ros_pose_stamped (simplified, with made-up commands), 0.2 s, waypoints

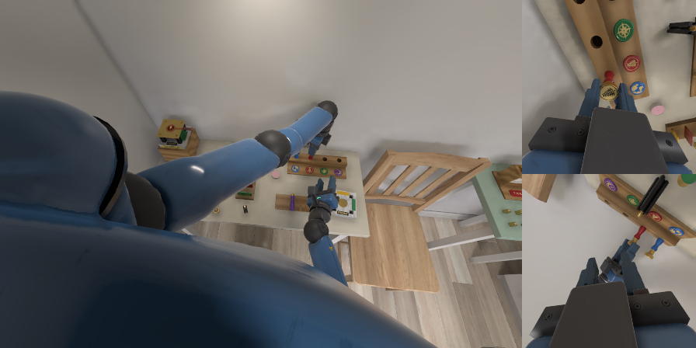R 505 -55 934, 96 5 -28, -23 69 -69, 39. L 663 33 880, -1 -3 -100, -98 19 0, 29. Base. Camera 89 27 1644, 43 19 -88, 41 -91 0
right_pose: {position: {x: 0.5053, y: -0.0553, z: 0.9337}, orientation: {x: -0.327, y: 0.729, z: -0.219, w: 0.560}}
right_gripper: {position: 0.0385}
left_pose: {position: {x: 0.6634, y: 0.0332, z: 0.8798}, orientation: {x: 0.634, y: -0.773, z: 0.010, w: 0.015}}
left_gripper: {position: 0.0288}
base: {forward: 0.0000, left: 0.0000, turn_left: 0.000}

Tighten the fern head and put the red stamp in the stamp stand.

right_pose: {position: {x: 0.5051, y: -0.0553, z: 0.9337}, orientation: {x: -0.327, y: 0.729, z: -0.219, w: 0.560}}
left_pose: {position: {x: 0.6631, y: 0.0330, z: 0.8803}, orientation: {x: 0.634, y: -0.773, z: 0.010, w: 0.015}}
left_gripper: {position: 0.0246}
